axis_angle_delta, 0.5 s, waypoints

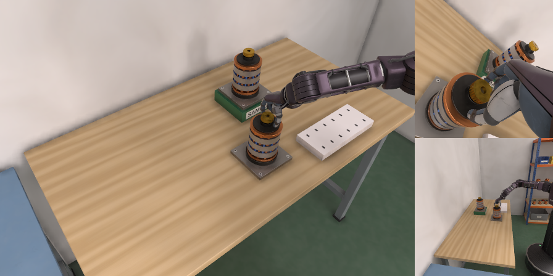R 566 -385 187, 0 0 -100, 77 -64 0, 31, tips 13 12 104, 14 76 105, 5 36 62, -8 34 55, -18 33 50. Base. Camera 444 390 891, 27 -64 -72, -92 -39 0

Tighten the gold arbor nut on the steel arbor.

position: -1.2 -2.3 0.0; rotation: -0.03 0.98 0.20 0.6; gripper: 2.7; thumb: 0.0 -0.1 0.0; index: -0.1 -1.0 0.0; middle: 0.0 0.0 0.0; ring: 0.0 0.0 0.0; little: 0.1 0.0 -0.1
base: 0.0 0.0 -0.1
